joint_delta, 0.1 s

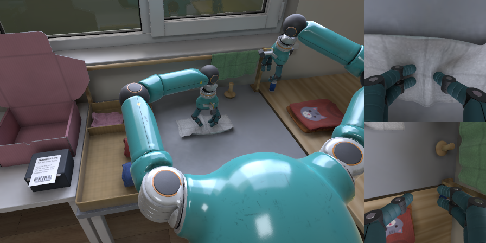R joints 137 83 -72 99 96 -95 49, 584 -270 201, 34 -1 -94, 94 -2 34, 39, tips 0 -29 146, 12 28 147, -12 27 147. L joints 132 41 -85 86 -79 85 162, 542 -4 16, 0 0 -100, 1 100 0, 27, tips 0 22 143, 12 -23 145, -12 -22 145. Torso joints 264. Base. Camera -226 253 721, 74 -15 -65, -20 -98 0

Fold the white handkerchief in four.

R500499500499500500499501t500500500i500500500m500500500 L498498497499498500500499t500500501i500501501m500501501 B500500500
